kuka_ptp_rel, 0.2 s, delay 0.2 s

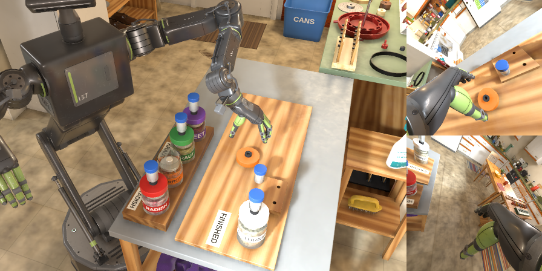R joints 52 82 -10 128 87 -98 39, 360 -351 281, 0 0 -100, 100 0 0, 96, tips 15 -12 123, 21 106 124, 4 106 125, -13 107 122, -28 104 102. L joints 115 55 -120 113 62 -80 100, 501 306 126, 0 0 -100, -78 -62 0, 94, tips 15 8 124, 21 -100 126, 4 -102 125, -12 -103 121, -27 -100 105. Torso joints 376. Base. Camera 1112 -414 991, -56 48 -68, 65 76 0

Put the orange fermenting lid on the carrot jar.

R: PTP_REL {A1 0.06, A2 -0.02, A3 0.00, A4 0.03, A5 0.02, A6 -0.06, A7 0.03}
L: PTP_REL {A1 -1.50, A2 -0.28, A3 -0.24, A4 -0.33, A5 -1.31, A6 0.75, A7 0.96}
L: GRIP(93.4)
